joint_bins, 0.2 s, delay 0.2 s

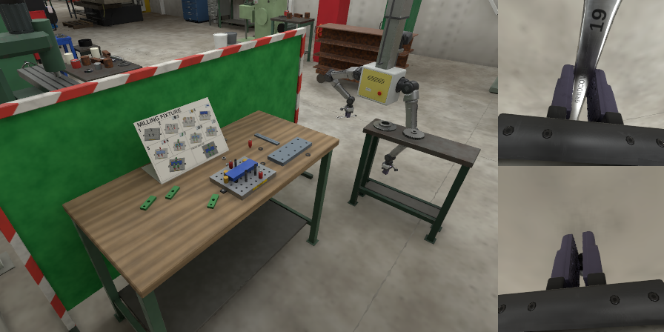R joints -6 25 -77 52 -2 -26 -7, 30 -253 51, 0 -1 -100, -100 7 0, 8. L joints 20 75 -86 122 31 -52 44, 189 369 368, 0 0 -100, 42 91 0, 19. Torso joints 23. Base. Camera -2423 -1284 1739, 50 65 -57, 79 -62 -1

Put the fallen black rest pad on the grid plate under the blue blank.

130 145 123 164 132 108 131 1 128 128 128 129 128 127 129 0 128 128 128 128
